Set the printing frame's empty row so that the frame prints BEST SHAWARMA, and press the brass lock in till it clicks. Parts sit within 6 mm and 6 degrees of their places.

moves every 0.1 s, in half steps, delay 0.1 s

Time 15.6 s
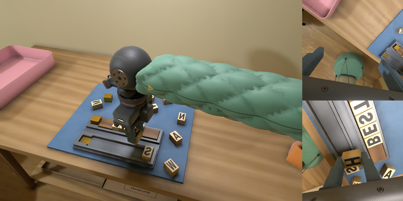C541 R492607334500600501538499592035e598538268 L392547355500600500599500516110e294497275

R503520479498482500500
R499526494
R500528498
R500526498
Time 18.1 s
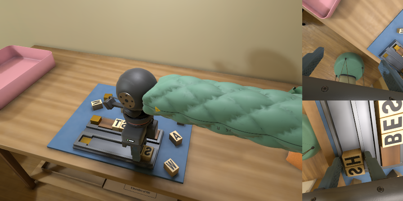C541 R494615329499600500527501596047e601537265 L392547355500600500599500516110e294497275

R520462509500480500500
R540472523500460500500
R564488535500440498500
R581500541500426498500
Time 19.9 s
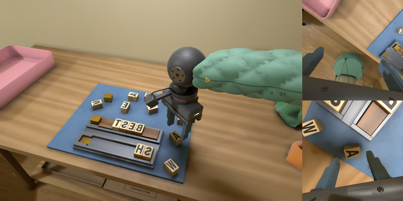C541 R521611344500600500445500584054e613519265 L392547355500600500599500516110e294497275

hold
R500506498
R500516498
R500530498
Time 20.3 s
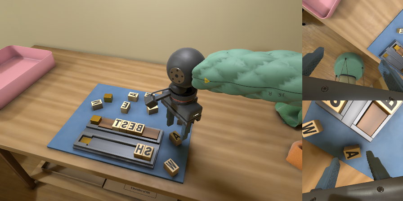C541 R521612344500600500445500584054e613519265 L392547355500600500599500516110e294497275

R500534498
R498528498
R500518498
hold
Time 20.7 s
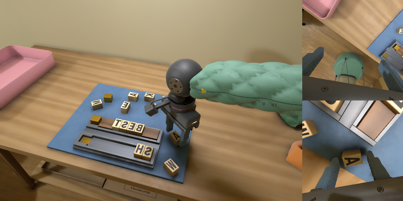C541 R521619344500600500445500584054e611522265 L392547355500600500599500516110e294497275

R499500496
R497496496500500500471
hold
hold
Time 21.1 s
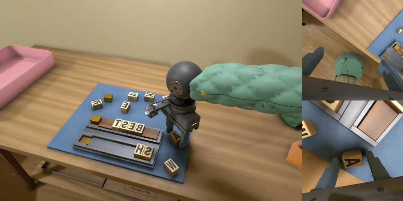C541 R521620344500600499445500584054e611522265 L392547355500600500599500516110e294497275

hold
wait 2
R500496498
R500486498
R498472498
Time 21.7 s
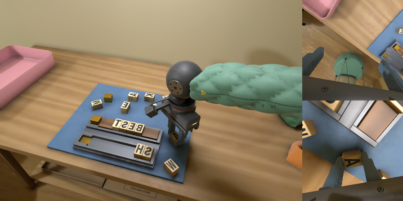C541 R521620344500600499445500584035e611522265 L392547355500600500599500516110e294497275

R498452498
R500440498
R500442498
R498462498
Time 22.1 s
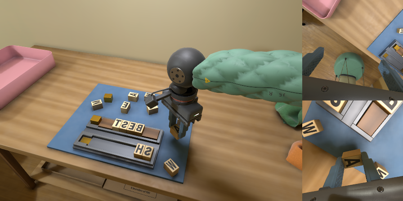C541 R521610344500600500445500584035e613519264 L392547355500600500599500516110e294497275

R498480498
hold
hold
hold
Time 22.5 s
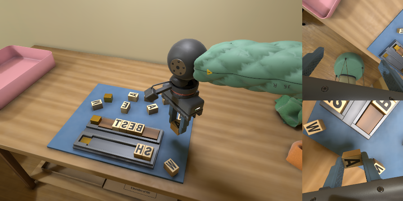C541 R521607344500600499445500584035e614517265 L392547355500600500599500516110e294497275

R485498492502510500500
R467496485502522500500
R438496475500542500500
R412496466500560500500
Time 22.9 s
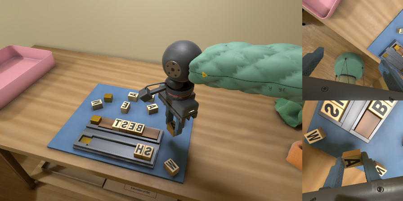C541 R517607342500600500455500589035e613518265 L392547355500600500599500516110e294497275

R395498461500570500500
R395498461500572500500
R406498463500566500500
R421500469500556500500
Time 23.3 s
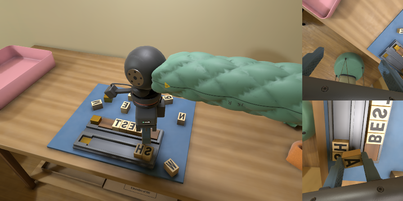C541 R496607334500600500503500600035e604530268 L392547355500600500599500516110e294497275

R450508479500536500500
R474518490500518500500
R491526495
R497530496
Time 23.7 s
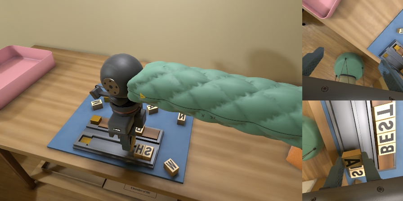C541 R487610331500600500526500597035e596539269 L392547355500600500599500515110e294497275

R500528498
R500522498
R502516498
R504510497
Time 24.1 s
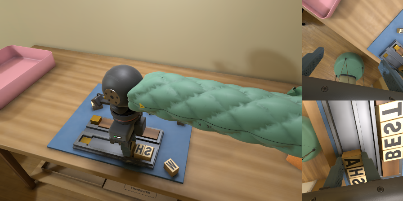C541 R487615331500600500526500597035e595541268 L392547355500600500599500516110e294497275

R506502497
R507500495
hold
hold
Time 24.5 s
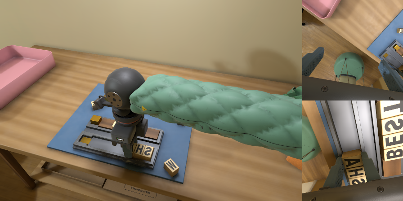C541 R488617331500600500526500597035e596541268 L392547355500600500599500516110e294497275

hold
R500498498
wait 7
R500496498500500500512
hold
hold
hold
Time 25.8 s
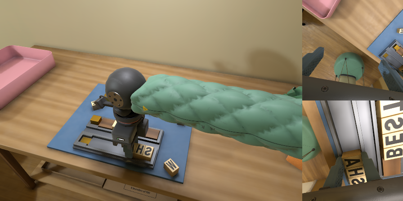C541 R488617331499600500526501597035e596541267 L392547355500600500599500516110e294497275

hold
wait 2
R498498498
R498496498
R498486498
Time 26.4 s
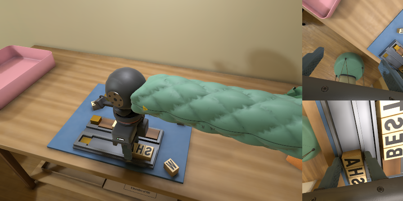C541 R488617331499600500526501597047e596541268 L392547355500600500599500516110e294497275

R500476498
R503464495502498500500
R513458492502488500507
R532466483500468498500
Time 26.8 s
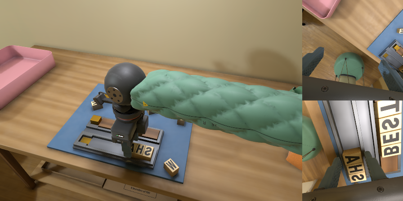C541 R488613331499600500525500597047e597539268 L392547355500600500599500516110e294497275

R555480474500448498500
R576494465500428500500
R585504461500418500500
R585510461500418500500
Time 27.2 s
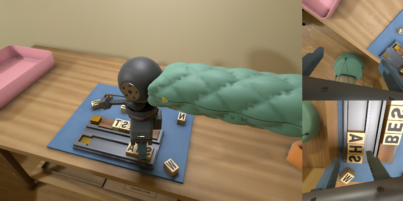C541 R499608326500600500491500600054e607529264 L392547355500600500599500515110e294497275

R576510465498426500500
R549506475498450500500
R526504484500470500500
hold
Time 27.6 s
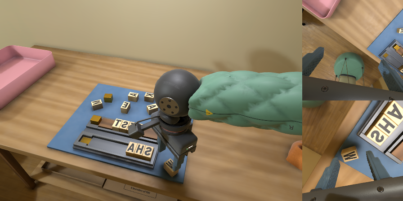C541 R514611320500600500444500583054e617517258 L392547355500600500599500516110e294497275

R502498498
hold
hold
R499506496
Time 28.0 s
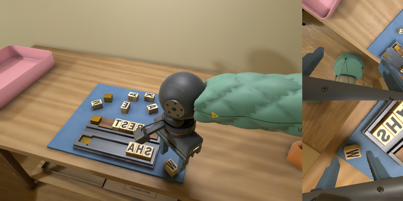C541 R516611319500600500439500579054e619516257 L392547355500600500599500516110e294497275

R499516496500498500500
R500530498
R498536498
R498530498
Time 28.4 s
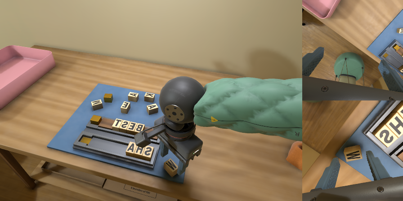C541 R516615319499600500438500579054e618517257 L392547355500600500599500515110e294497275

R498518498
hold
hold
R500496498
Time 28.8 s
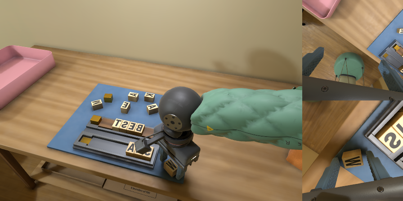C541 R516620319499600500438500579054e617520257 L392547355500600500599500516110e294497275

R500498498500500498471
hold
R498496498
hold
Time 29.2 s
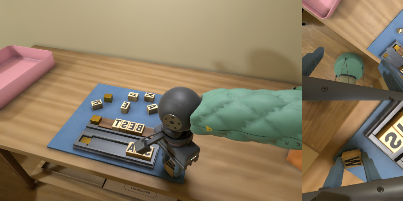C541 R516620319500600499438501579035e616520257 L392547355500600500599500516110e294497275

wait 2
R500492498
R500480498
R500462498
R498444498
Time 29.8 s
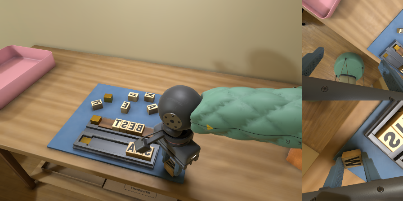C541 R516618319500600499438500579035e617519257 L392547355500600500599500516110e294497275

R497440496
R497454496
R498470498
hold
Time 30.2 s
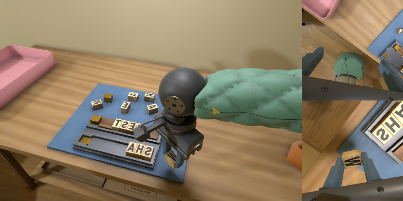C541 R516608319500600500438500579035e619515257 L392547355500600500599500516110e294497275

hold
hold
R486498502500510500500
R467496509500524500500
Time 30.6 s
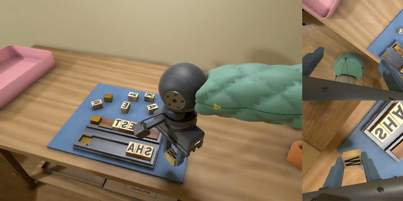C541 R516607319500600499438501579035e619514257 L392547355500600500599500516110e294497275

R437496523502548500500
R410498533502566500500
R395498540500578500500
R393496542500580500500
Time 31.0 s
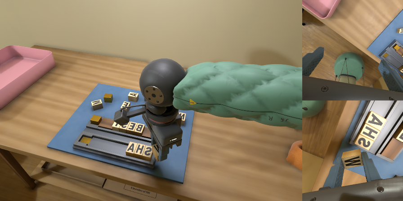C541 R504607324500600500466500594035e611524263 L392547355500600500599500516110e294497275

R402498536502574500500
R419500528502562500500
R448506516502540500500
R473516508502520500500
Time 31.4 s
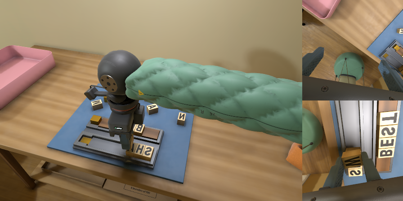C541 R484607332500600500517500599035e595539271 L392547355500600500599500515110e294497275

R490524501
R498530498500502500500
R502528498
R500524498
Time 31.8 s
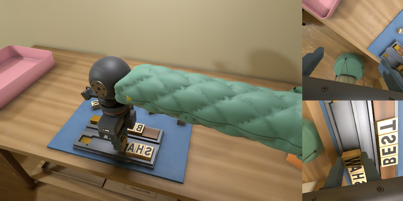C541 R481612333500600500526500597035e591543271 L392547355500600500599500516110e294497275

R500516498
R504510497
R506502497
R507498495
